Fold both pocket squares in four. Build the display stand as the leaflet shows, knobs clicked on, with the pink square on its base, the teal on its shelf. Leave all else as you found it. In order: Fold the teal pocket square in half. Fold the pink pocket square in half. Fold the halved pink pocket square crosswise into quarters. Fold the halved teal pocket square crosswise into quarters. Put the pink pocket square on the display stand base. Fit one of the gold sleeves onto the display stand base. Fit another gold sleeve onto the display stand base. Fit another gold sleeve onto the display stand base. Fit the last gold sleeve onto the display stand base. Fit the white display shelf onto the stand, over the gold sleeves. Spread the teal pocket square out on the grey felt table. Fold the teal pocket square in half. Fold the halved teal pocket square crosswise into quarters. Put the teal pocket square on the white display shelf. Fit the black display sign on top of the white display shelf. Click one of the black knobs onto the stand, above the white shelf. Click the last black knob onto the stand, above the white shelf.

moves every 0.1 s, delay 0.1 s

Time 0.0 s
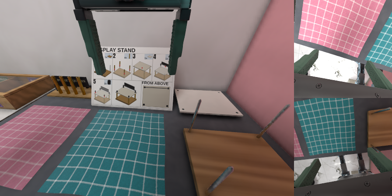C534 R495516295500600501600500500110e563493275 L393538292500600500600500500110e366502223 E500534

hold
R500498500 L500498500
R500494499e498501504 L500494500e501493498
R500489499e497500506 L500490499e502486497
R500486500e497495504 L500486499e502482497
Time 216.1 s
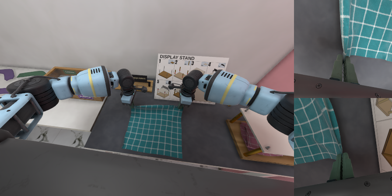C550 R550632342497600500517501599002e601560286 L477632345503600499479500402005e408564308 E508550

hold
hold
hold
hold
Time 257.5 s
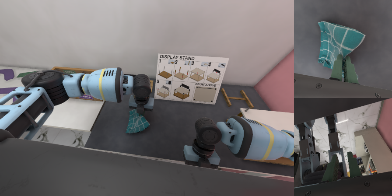C550 R548632253492581442599500486022e623574262 L492623326495600501599505486006e419560312 E508550

R515513449495500500500 L490470501499499500500e489484500
R521522454499500500500 L489469500499498500500
R525531462504500500500 L489468498500495500500
R527538468507500499500 L489470496500493500500
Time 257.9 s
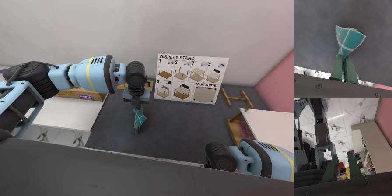C550 R555639232491578439599500486022e630576249 L488610326495600500599505488006e414553312 E508550

R529540472509500498500 L489470495500491500500
R529541473510500498500 L487471494500488500500
R526544477511500498500 L487471493500486500500
R522549483512500498500 L487472491500485499500
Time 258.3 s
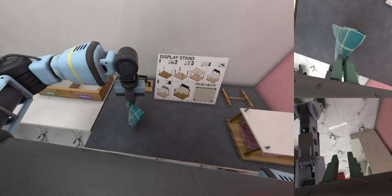C550 R567657219493586450599500486022e637575232 L482597324496600500600504504006e409547311 E508550

R515553492512500498500e497511491 L487473491500485499500e486484495
R510555499513500498500e492519499 L487473491499485500500
R507557503514500498500e489524499 L488473491499484499500
R507558503514500498500e486526496 L488474491500484499500
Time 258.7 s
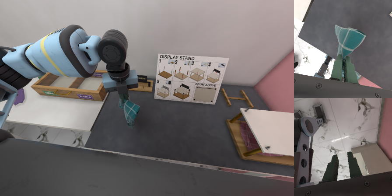C550 R574681216496594466599499486022e636579226 L476584319497600500596503528006e402541308 E508550

R507557503513500498500e484527495 L487473491500484500500
R507556503513500499500e482529493 L487474491500484500500
R506556503514500499500e480530490 L488474491500484499500
R506554503513501498500 L488474491500485499500
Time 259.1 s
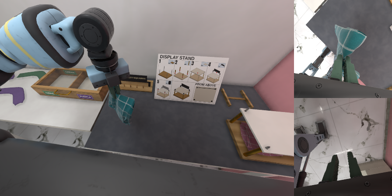C550 R577706217498599485599500486022e629592224 L471573315499600500586501550006e397535305 E508550

R505544502511501498500 L490479492500488500500
R504531501508500499500 L493486495500491500500
R503515501 L497492498
hold
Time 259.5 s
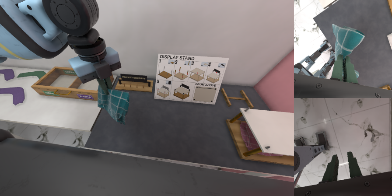C550 R579724218500600499599500486022e620603219 L467564313500600500577500564004e393530303 E508550

hold
hold
R500500500 L500500500500500500490
hold
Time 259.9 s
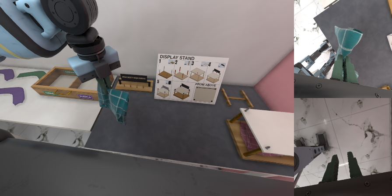C550 R579724218500600500599500486022e619603218 L467564313500600500577500564004e393530302 E508550

hold
hold
hold
hold
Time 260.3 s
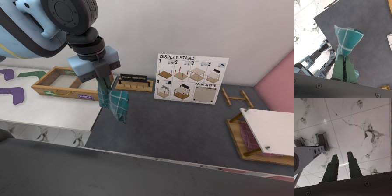C550 R579724218500600500599500486022e619603218 L467564313500600500577500564003e393530302 E508550

hold
hold
hold
hold
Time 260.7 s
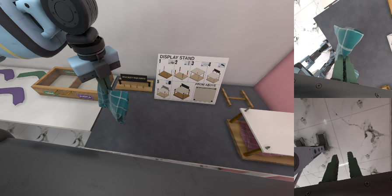C550 R579724218500600500599500486022e619603218 L467564313500600500577500564003e393530302 E508550

hold
hold
hold
hold
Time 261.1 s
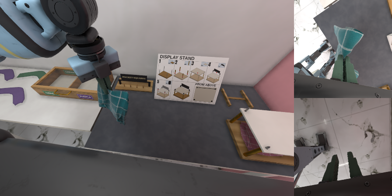C550 R579724218500600500599500486022e619603218 L467564313500600500577500564003e393530302 E508550

hold
hold
hold
hold
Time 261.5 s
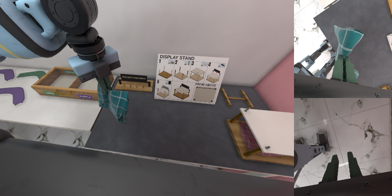C550 R579724218500600500599500486022e619603219 L467564313500600500577500564003e393530302 E508550

B501498495
B504494486
B506489475
B509484465
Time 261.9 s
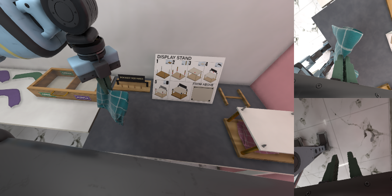C550 R579724218500600500599500486022e619603220 L467564313500600500577500564003e392530301 E508550

B511480455
L501500500 B512477446
B514473438
B516470433
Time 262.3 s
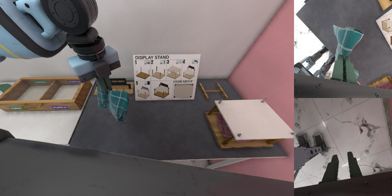C550 R579724218500600500599500486022e618603221 L467564313500600500577500564003e389530299 E508550

B517468427
B517467424
B517466423
B517465422
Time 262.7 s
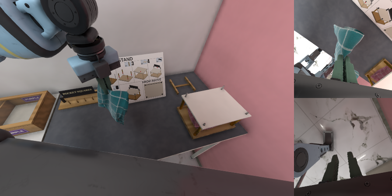C550 R579724218500600500599500486022e617603221 L467564313500600500577500564003e388530298 E508550

B516466424
B516468426
L500500499 B516470431
B515472436
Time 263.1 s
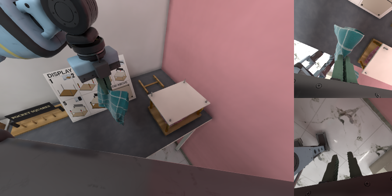C550 R579724218500600500599500486022e617603221 L467564313500600500577500564003e388530299 E508550

B513475442
B511479451
B509483460
B507487470
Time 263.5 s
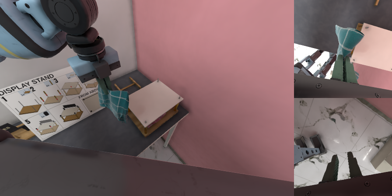C550 R578724218500600500599500486022e618603220 L467564312500600500577500564003e390530300 E508550

B505492481
B503496491
hold
hold
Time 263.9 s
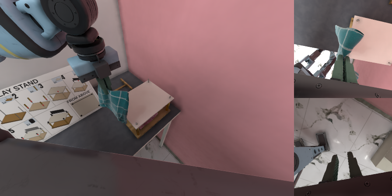C550 R579724218500600500599500486022e619603218 L467564312500600500577500564003e392530302 E508550

R500500500
hold
hold
hold
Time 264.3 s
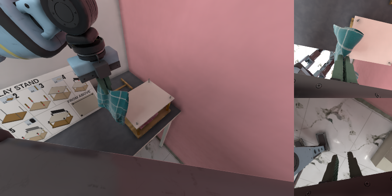C550 R579724218500600500599500486022e619603219 L467564313500600500577500564003e393530302 E508550

hold
hold
hold
hold
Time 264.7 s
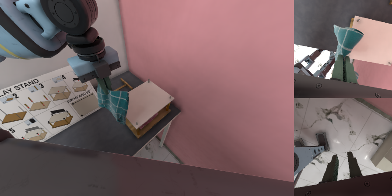C550 R579724218500600500599500486022e619603219 L467564313500600500577500564003e393530302 E508550

hold
hold
hold
hold
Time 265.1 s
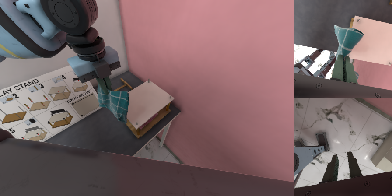C550 R579724218500600500599500486022e619603219 L467564313500600500577500564003e393530302 E508550

hold
hold
hold
hold
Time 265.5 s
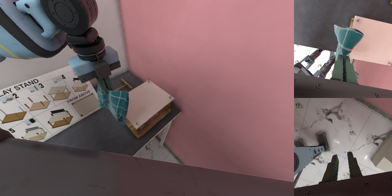C550 R579724218500600500599500486022e619603219 L467564313500600500577500564003e393530302 E508550

hold
hold
hold
hold
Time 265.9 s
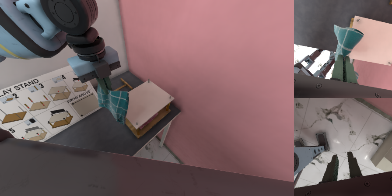C550 R579724218500600500599500486022e619603219 L467564313500600500577500564003e393530302 E508550

hold
hold
hold
hold
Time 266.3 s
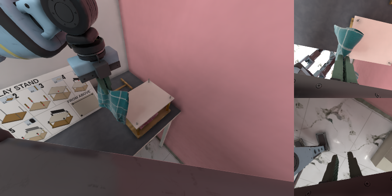C550 R579724218500600500599500486022e619603219 L467564313500600500577500564003e393530302 E508550

hold
L508501510500499500500
L516503521
L522510529500498500500
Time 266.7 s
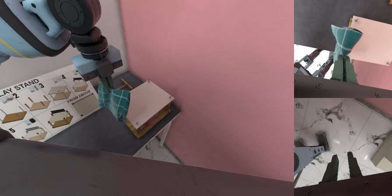C550 R579724218500600500599500486022e619603219 L469564316500600500576500565003e394530303 E508550

L525518532500498500500
L525528529
L525535524
L527534524
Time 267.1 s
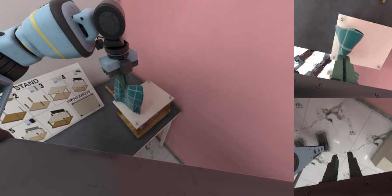C550 R579724218500600500599500486022e619603218 L480574328500600499575501566003e405534309 E508550

L530530526
L529530526e530511509
L527534525e529512507
L524538522
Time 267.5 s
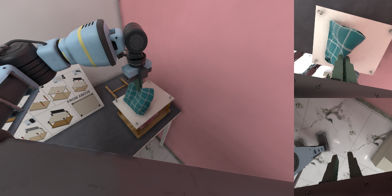C550 R579724218500600500599500486022e619603218 L492588339500600499575501566003e418540314 E508550

L522541519
L522540520501499500500
L523535521
L521522518
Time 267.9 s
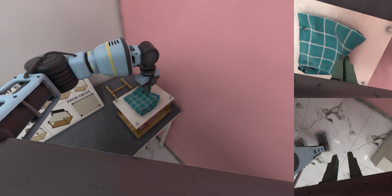C550 R579724218500600500599500486022e619603218 L502605348499600499574501567003e430548315 E508550

L516509514
L508502508
L502502503
hold
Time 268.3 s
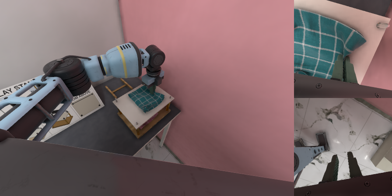C550 R579724218500600500599500486022e619603219 L508609353499600500574500567003e440551316 E508550

L500501500
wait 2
L498500499
L497500497
L495500495
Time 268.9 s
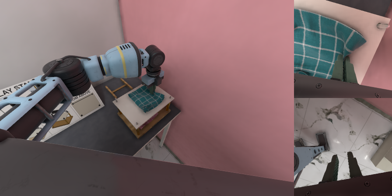C550 R579724218500600500599500486022e619603219 L507609353500600500574500567003e440552315 E508550

L493500494
L493500495
L495500496
L498500497
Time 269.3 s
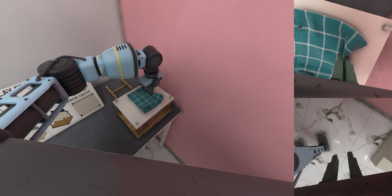C550 R579724218500600500599500486022e619603219 L505609351500600500574500567003e436552316 E508550

hold
hold
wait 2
L501500502500500500514e502496500
L503500504500500500538
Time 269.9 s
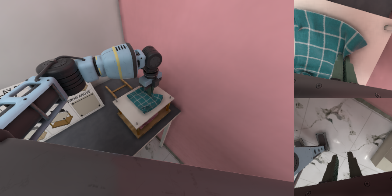C550 R579724218500600500599500486022e619603218 L505609350500600500574500567003e435552315 E508550

L505499505
L506500504
L504500503
hold
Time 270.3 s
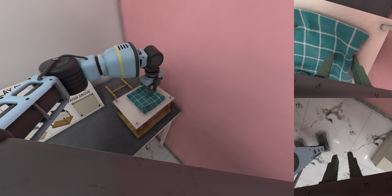C550 R579724218500600500599500486022e619603219 L507609352500600500574500567041e438551316 E508550

hold
hold
L501485501
L499471501500501500500
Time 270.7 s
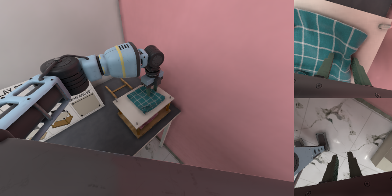C550 R579724218500600500599500486022e619603219 L507608352499600500574501567041e439551316 E508550

L483469495500505499500
L463478487500509500500
L449487483500512500500e445492495
L445496481500513500500e442496490
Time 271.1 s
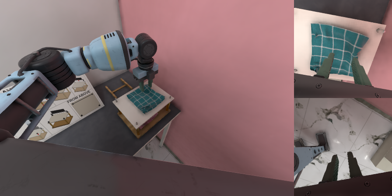C550 R579724218500600500599500486022e619603219 L496596349500600501580500560041e429546316 E508550

L444500480499513500500e443500485
L444500480499514500500e444501481
L444501480499514500500e446500477
L444501480500514500500
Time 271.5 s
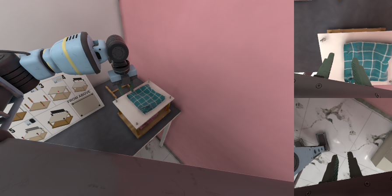C550 R579724218500600500599500486022e619603218 L472596340500600500591500542041e404545309 E508550

L444499480500513500500
L443501480499513500500
L444500480499514500500
L445500481500513501500
